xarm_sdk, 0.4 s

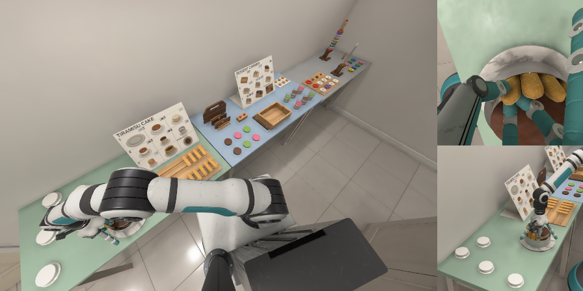R 223 656 97, -3 1 -100, 74 -67 -3, 9, tips 0 -13 146, 100 -32 140, 8 11 146, -6 9 147, -97 -32 142. Base. Camera 7 170 888, 51 -17 -84, -31 -95 0
arm.set_servo_cartesian([223.3, 655.9, 97.2, -178.3, 0.5, 48.2])
arm.set_gripper_position(47)
arm.move_thumb(0.0, -13.4, 146.4)
arm.move_index(100.2, -32.4, 139.8)
arm.move_middle(7.9, 10.6, 146.3)
arm.move_ring(-6.0, 8.7, 146.7)
arm.move_little(-97.0, -31.9, 141.9)
base.move(0.0, 0.0, 0.0)

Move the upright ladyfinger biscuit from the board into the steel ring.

arm.set_servo_cartesian([223.3, 655.9, 97.2, -178.5, 1.0, 48.2])
arm.set_gripper_position(46)
arm.move_thumb(0.0, -14.5, 146.4)
arm.move_index(100.1, -32.3, 140.3)
arm.move_middle(7.9, 11.6, 146.4)
arm.move_ring(-6.1, 9.7, 146.7)
arm.move_little(-98.0, -31.9, 141.9)
